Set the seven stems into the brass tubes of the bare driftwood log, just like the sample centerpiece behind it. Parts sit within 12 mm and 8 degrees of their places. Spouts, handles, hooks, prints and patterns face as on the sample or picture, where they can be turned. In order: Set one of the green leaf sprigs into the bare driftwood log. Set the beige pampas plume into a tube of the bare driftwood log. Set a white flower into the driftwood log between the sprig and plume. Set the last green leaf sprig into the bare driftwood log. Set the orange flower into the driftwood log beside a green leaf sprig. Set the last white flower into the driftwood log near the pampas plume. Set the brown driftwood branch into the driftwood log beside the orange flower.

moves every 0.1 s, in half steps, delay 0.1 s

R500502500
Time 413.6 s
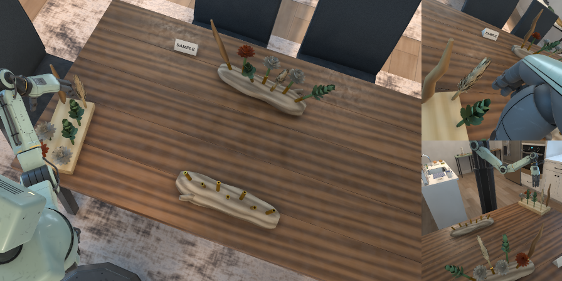C562 R385865476500600500579500562115t519487648i527625649m505626650r484626645e399839380

hold
Ri501500500m501500500r500488501
Ri502500500m502500500r500451492
Ri503500500m502500500r502430465
Rm502500500r503441438
Rr503473445
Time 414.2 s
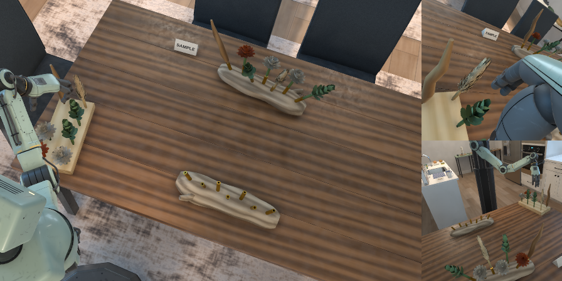C562 R385865476500600500579500562115t519487648i529625649m507626650r483575635e399839380

hold
Rr500500491
Ri500499500
R508498498505498506500t500504501i500494501m500496500
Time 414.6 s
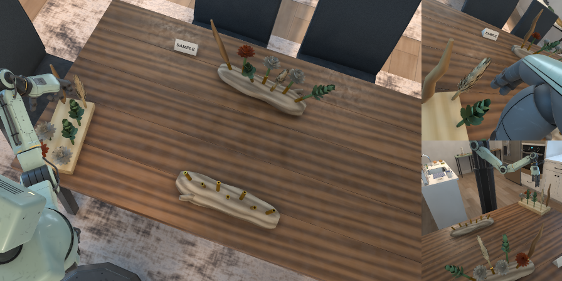C562 R385865476500600500579500562115t519487647i530625649m508626650r486548580e399839380

R519494498512494516500t500507501i500491501m500493500
R530492497517492523500t500510501i500489500m500490500
R534490497521490525500t500510500i500490500m500490500
R533488495523488529500t500510500i500490500m500489500
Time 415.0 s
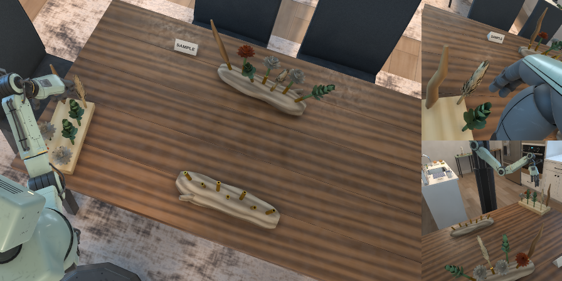C562 R388864476489599508576503565103t520494649i530615650m508619650r487548580e405845376

R534490497523488529500t500510500i500490500m500489500
R534490497523490529500t500511500i500489500m500489500
R534490497523490529500t500511500i500489500m500489500
R534492497523490529500t500511500i500489500m500489500
